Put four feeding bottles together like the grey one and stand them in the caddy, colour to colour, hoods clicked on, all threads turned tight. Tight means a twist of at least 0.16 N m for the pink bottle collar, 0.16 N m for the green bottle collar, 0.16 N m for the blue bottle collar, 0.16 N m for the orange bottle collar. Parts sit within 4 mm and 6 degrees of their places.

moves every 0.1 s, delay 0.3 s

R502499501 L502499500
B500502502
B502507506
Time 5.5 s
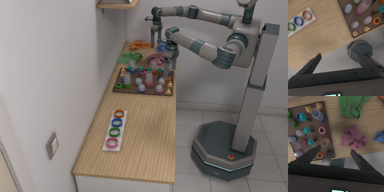C534 R526719762500600500541500591128e602662802 L544706617500600500541500591128e606647560

B504513512
B505520518
B506528524
R501499498 B507534529
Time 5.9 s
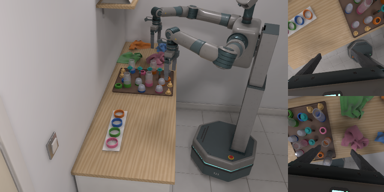C534 R525719759500600500540500592128e600662800 L544706615500600500540500592128e606647558

B509539534
B510544539
B510550544
B511554547
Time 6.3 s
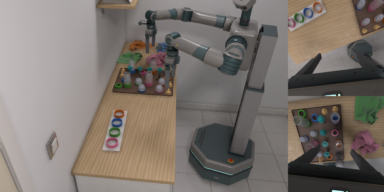C534 R513719735500600500533500594128e587662784 L543706593500600500533500594128e609647544

B512557550
B512560553
B512563555
B513564556
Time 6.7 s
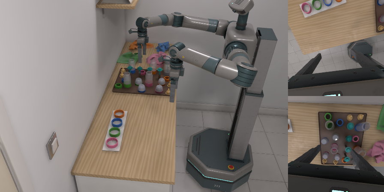C534 R497719693500600500520500598128e565662752 L546706556500600500520500598128e618647517

B513565557
B513565557
B512564556
B512562555
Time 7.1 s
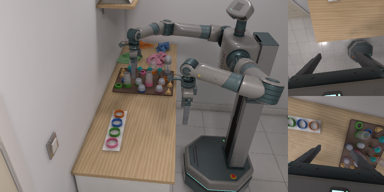C534 R486719637500600500504500600128e543662708 L556706510500600500503500600128e634647484

B512560553
B512557550
B511553547
B510548544
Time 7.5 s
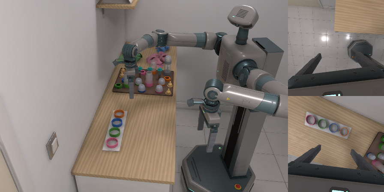C534 R484719580500600500487500599128e528662660 L575706467500600500487500599128e656647454

B509544539
B508539534
B507533529
B506526524
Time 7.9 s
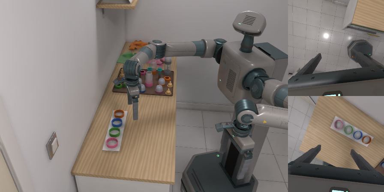C534 R490719534500600501473500596128e522662617 L595706434500600500473500596128e678647432

B505520518
B504513512
B502506505
hold
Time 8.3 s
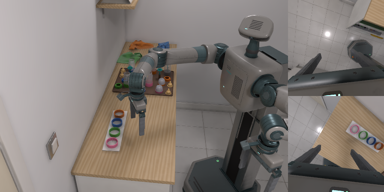C534 R496719507500600501465499594128e522662590 L610706416500600501465500594128e693647420

hold
hold
hold
hold
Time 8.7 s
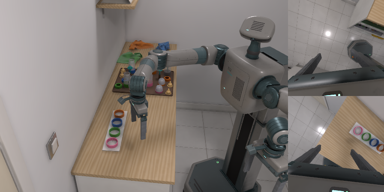C534 R497719502500600500464500593128e522662584 L612706413500600500464500593128e697647417

hold
hold
hold
R502500511500501500500
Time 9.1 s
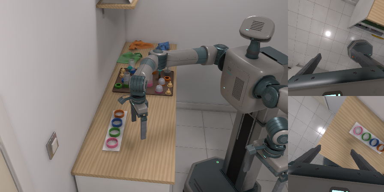C534 R497719502500600500464500593128e522662583 L612706413500600500464500593128e697647417

R503501521499502500500
R504503540499503500500
R505504558499504500500
R506505572500505500500
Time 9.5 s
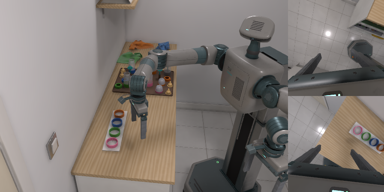C534 R497719504500600500465500593128e522662584 L612706413500600500464500593128e697647417

R508506578500505500500
R508506579501505499500
R508506579501505499460
R508506579501506499460
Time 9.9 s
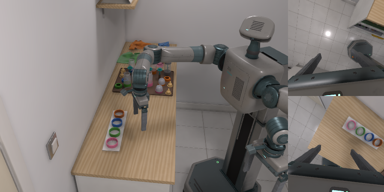C534 R499721523499600499469500595128e515664603 L612706413500600500464500593128e697647417

R508506580500506499464
R508506581500506499500
R508506581500505499500
R508506581501505499500
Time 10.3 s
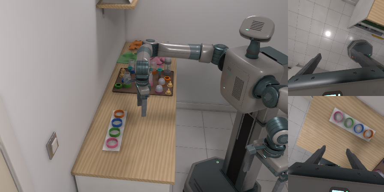C534 R501724549499600499475500597075e512667630 L612706413500600500464500593128e697647417

R508506580501505499500e523505570
R508507580501505499500e528503569
R508507579501505499500
R508507580501505499500
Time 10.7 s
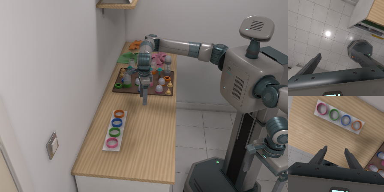C534 R503726576499600499481501598074e517670657 L612706413500600500464500593128e697647417

R508506579500505499500
R508506579500506500500
R508507579500506500500
R507506579501505500500
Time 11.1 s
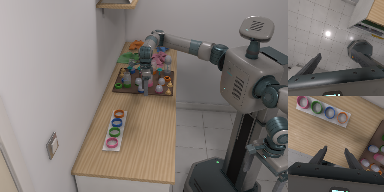C534 R505728603500600499487500599074e527671682 L612706413500600500464500593128e697648417

R507506578501505500500e554500549
R508506578501505500500
R508506578501506500500
R508507578501505500500
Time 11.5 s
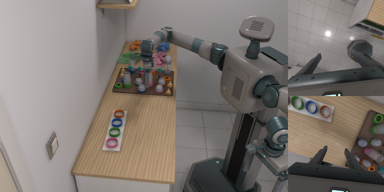C534 R507731630500600499494501600074e544674704 L612706413500600500464500593128e697647417

R508507578500505500500
R508508578500505500500
R508510578501506500500
R507513575501506500500
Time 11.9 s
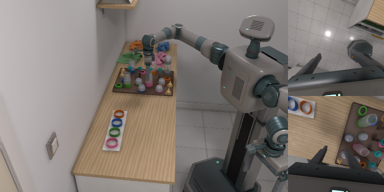C534 R509733657500600499500501600074e564674719 L612706413500600500464500593128e697647417

R507516569501505500500e538500514
R505517552501504500500e526502510
R504517534501503500500 L501500500
R502511517
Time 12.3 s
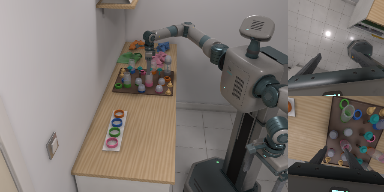C534 R512737684500600499507501600074e582673727 L612706413500600500464500593128e697647417

hold
hold
hold
hold
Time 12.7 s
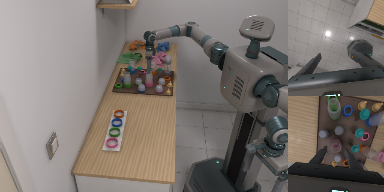C534 R512743695500600500510500600074e590674730 L612706413500600500464500593128e697647417

hold
hold
hold
R502498499
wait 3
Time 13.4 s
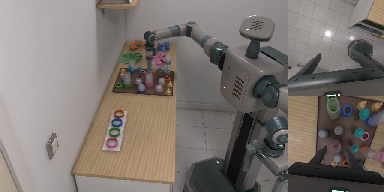C534 R513743695500600500510500599074e590674730 L612706413500600500464500593128e697647417

hold
R501509501
R501519501
R501534500
R501542500
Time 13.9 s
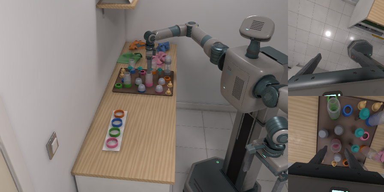C534 R513743695500600500510500599074e590673730 L612706413500600500464500593128e697647417

R501540500
R501530500
R501516500
hold
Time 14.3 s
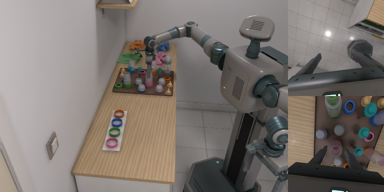C534 R513754695501600500510500599074e589674730 L612706413500600500464500593128e697647417

hold
R501500500500500501480
hold
hold
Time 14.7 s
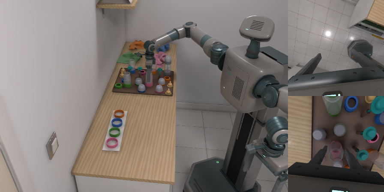C534 R513760695500600500510500599074e588674729 L612706413500600500464500593128e697647417

hold
R501500500500500500496
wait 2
R501490500
R500479498
R496462490
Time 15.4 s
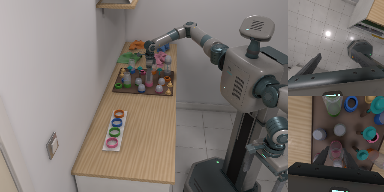C534 R513760695500600500510500599058e588674729 L612706413500600500464500593128e697647417

R493451477
R487452458
R481462443
R477477432
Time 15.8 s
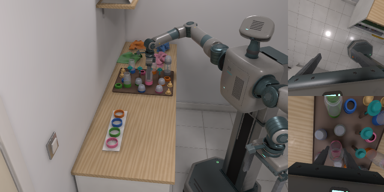C534 R512755694500600500510500599058e589673730 L612706413500600500464500593128e697647417

R475488427
R476495425e439503468 Le501500500
R476497425499500500500e440502464
R476498425e440500460
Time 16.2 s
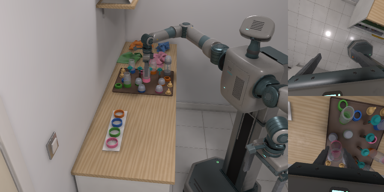C534 R506741677500600501510500599058e577674725 L612706413500600500464500593128e697647417

R475499425e441500455
R475500424
R475500424
R475500425
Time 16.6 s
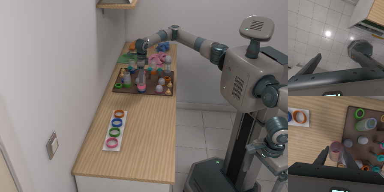C534 R498740651500600500510500599058e556675713 L612706413500600500464500593128e697647417

R475500425
R475500425
R475500425
R475499426e464498432
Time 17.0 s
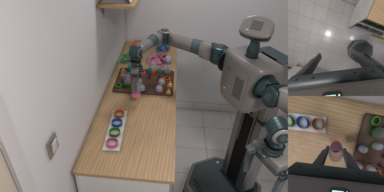C534 R489740625501600500510500599058e537675695 L612706413500600500464500593128e697647417

R475499426
R475499426
R475500425
R475500425
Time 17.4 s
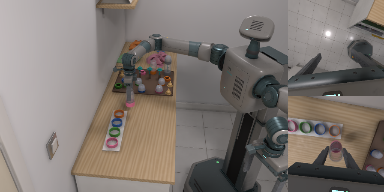C534 R480740599501600500510500599058e522676672 L612706413500600500464500593128e697647417

R475501426
R475502426
R475503428
R476506432
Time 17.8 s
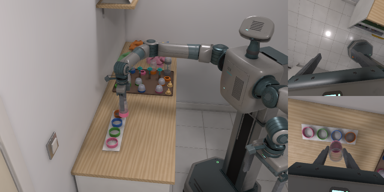C534 R471741573501600500510500599058e514676646 L612706413500600500464500593128e697647417

R478508438
R482511451
R488513466
R493511483
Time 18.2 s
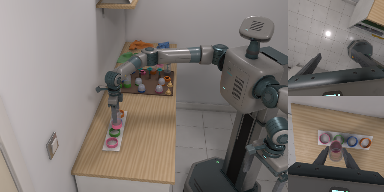C534 R463742547501600500510500599058e513676616 L612706413500600500464500593128e697647417

hold
R499501501
hold
hold
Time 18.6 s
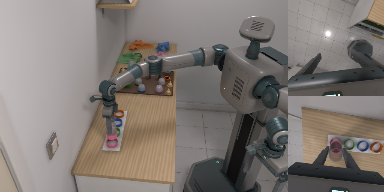C534 R458746532501600500510500599058e517678594 L612706413500600500464500593128e697647417

hold
hold
hold
hold
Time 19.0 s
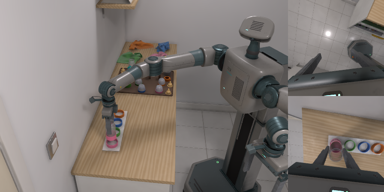C534 R458747532500600500510500599058e517678594 L612706413500600500464500593128e697647417

R501498503
hold
hold
R502499502
hold
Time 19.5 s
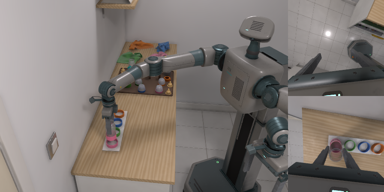C534 R458747532500600500510500599058e517678594 L612706413500600500464500593128e697647417

hold
R502505502
R502511501
R503519500
R502523500
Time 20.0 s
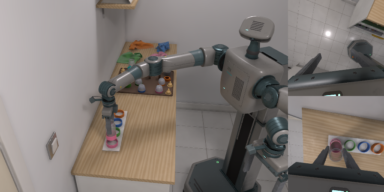C534 R458747532500600500510500599058e517678594 L612706413500600500464500593128e697647417

R502524500
R502521501
R502515501
R502509502
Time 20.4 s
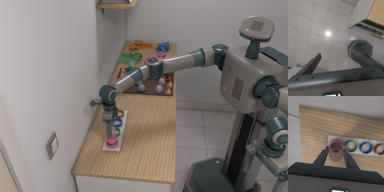C534 R458754532500600500510500599058e517681593 L612706413500600500464500593128e697647417

R502505502
hold
hold
hold
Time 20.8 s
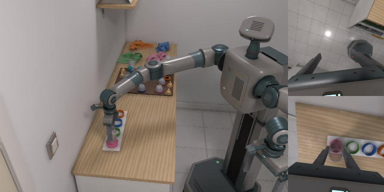C534 R458759532500600500510500599058e518684593 L612706413500600500464500593128e697647417

hold
R501500502500500500516
hold
hold
hold
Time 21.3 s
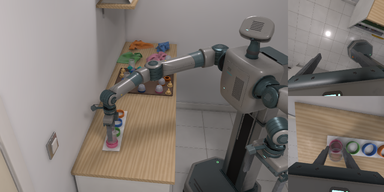C534 R458759532500600500510500599059e518685593 L612706413500600500464500593128e697647417

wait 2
R501489501
R501477501
R502456502500501500500
R502441505
R503433518500502500500
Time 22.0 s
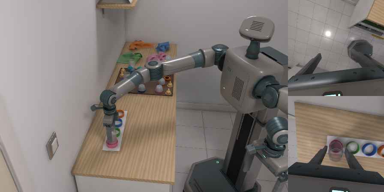C534 R458759532500600500510500599074e518685593 L612706413500600500464500593128e697647417

R504438535
R506457556499503500500
R507476571
R508492580500503499500
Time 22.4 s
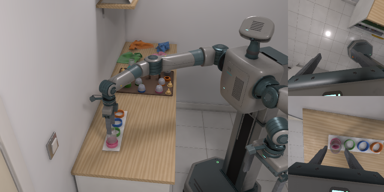C534 R458742533500600500511500599074e516675596 L612706413500600500464500593128e697647417

R508498582500503499500
R508501582500503499500
R508501582500503499500
R508501583
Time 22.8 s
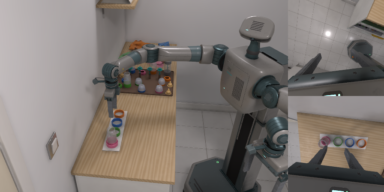C534 R460731554499600500514500599074e512670622 L612706413500600500464500593128e697647417

R508501583500503499500
R508501583
R508501582500503499500
R508501582500503499500
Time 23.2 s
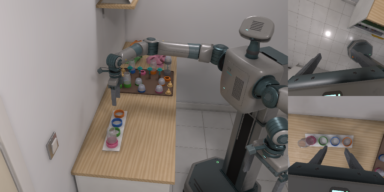C534 R462731582499600500517501598074e515671649 L612706413500600500464500593128e697648417

R508501582e527500554
R508501582501503500500e530498552
R508500581501503500500
R508501581
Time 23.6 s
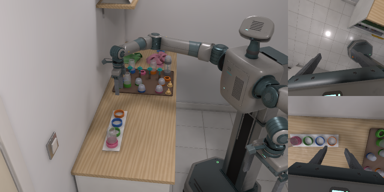C534 R464731610500600499521501598074e522672673 L612706413500600500464500593128e697648417

R508501581500503500500
R508502581
R508502581500503500500
R508503581501503500500
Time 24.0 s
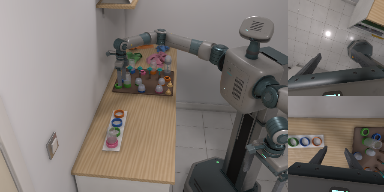C534 R466732638500600500524500597074e533672691 L612706413500600500464500593128e697648417

R508505580501503500500
R508510577501503500500
R507515569e521502518
R505521548501502500500e513502511
